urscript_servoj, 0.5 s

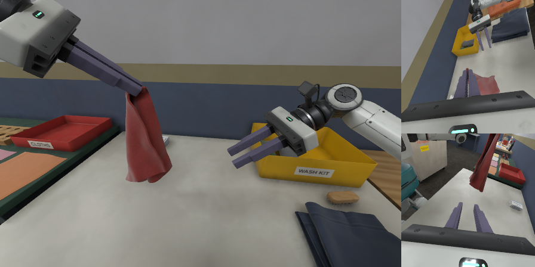R joints 75 49 -55 93 125 -77 -56, 474 -91 223, -5 83 -55, 99 12 9, 35. L joints 92 44 -36 97 101 -93 -32, 489 141 397, 42 -66 -63, -89 -15 -43, 5. Torso joints 286. Base. Head 0 29. Camera 161 0 462, 88 0 -48, 0 -100 0
servoj([1.3174, 0.8569, -0.9634, 1.6247, 2.1853, -1.3476, -0.9722]) # right
rq_move(185) # right
servoj([1.5980, 0.7749, -0.6227, 1.7017, 1.7561, -1.6278, -0.5629]) # left
rq_move(246) # left
set_torso([0.286])
set_base([0.000, 0.000, 0.0000])
set_head([-0.0003, 0.4987])

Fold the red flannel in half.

servoj([1.2888, 0.7662, -0.9873, 1.5382, 2.2319, -1.3213, -1.0387]) # right
servoj([1.5865, 0.7101, -0.5986, 1.5454, 1.8627, -1.6934, -0.8059]) # left
rq_move(244) # left
set_base([0.000, 0.000, -0.0004])
set_head([0.0024, 0.4988])
